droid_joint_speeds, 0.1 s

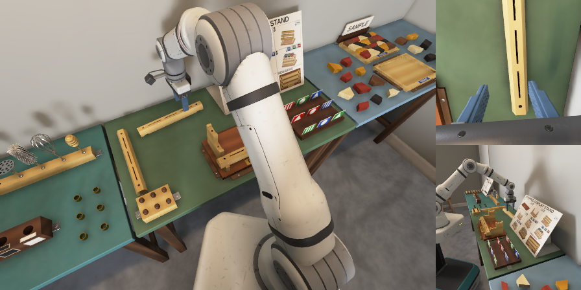R joints -40 43 81 0 56 88, 541 402 88, 0 -1 -100, 74 67 0, 56. Torso joints 435. Camera -7 163 673, 54 10 -83, 18 -98 0

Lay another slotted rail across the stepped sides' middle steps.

[-0.02, 0.15, -0.10, 0.00, -0.06, 0.02, 0.49, 0.000]
